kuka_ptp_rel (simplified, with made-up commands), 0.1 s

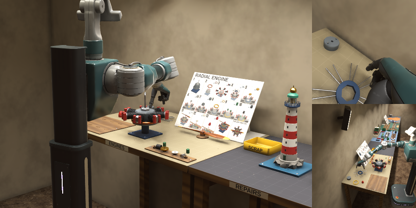R joints 91 -3 -109 43 -106 52 -111, 746 114 885, 1 16 -99, 99 -13 -1, 72, tips 15 -12 123, 15 106 123, 6 44 74, -10 40 66, -22 39 59. Torso joints 639. Base. Camera -1358 -1100 1433, 84 49 -22, 50 -86 0

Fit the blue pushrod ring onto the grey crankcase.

PTP_REL {A1 -0.89, A2 -0.51, A3 -0.20, A4 -1.12, A5 -0.21, A6 -0.66, A7 -0.23}
GRIP(58.6)
SET_thumb({thumb_x 0.0, thumb_y 1.0, thumb_z 1.0})
SET_index({index_x 0.0, index_y -3.0, index_z 1.0})
